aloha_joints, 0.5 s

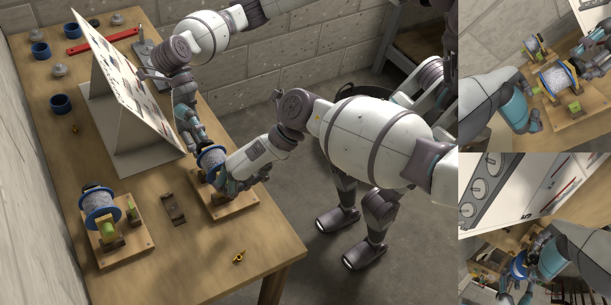R joints 64 42 -36 101 98 -74 124, 701 -71 117, -2 100 -1, -1 -1 -100, 42, tips 21 24 153, 30 87 155, 5 87 155. L joints 129 42 -115 123 47 -69 95, 671 86 106, 0 0 -100, -100 -1 0, 20, tips 24 -30 134, 25 -86 135, 9 -54 93. Torso joints 423. Base. Camera 996 577 933, -32 -56 -76, -89 46 3
[2.253, 0.739, -2.013, 2.154, 0.824, -1.200, 1.654, 0.16, 0.024, -0.030, 0.134, 0.025, -0.086, 0.135, 0.009, -0.054, 0.093, 1.123, 0.736, -0.636, 1.757, 1.706, -1.296, 2.165, 0.35, 0.021, 0.024, 0.153, 0.030, 0.087, 0.155, 0.005, 0.087, 0.155, 0.423, 0.000, 0.000, 0.000]

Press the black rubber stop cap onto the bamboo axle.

[2.252, 0.735, -2.012, 2.154, 0.824, -1.202, 1.656, 0.16, 0.024, -0.030, 0.134, 0.025, -0.086, 0.135, 0.009, -0.054, 0.093, 1.124, 0.733, -0.638, 1.758, 1.704, -1.295, 2.167, 0.22, 0.025, 0.066, 0.140, 0.029, 0.060, 0.147, 0.007, 0.070, 0.148, 0.423, 0.000, 0.000, 0.000]
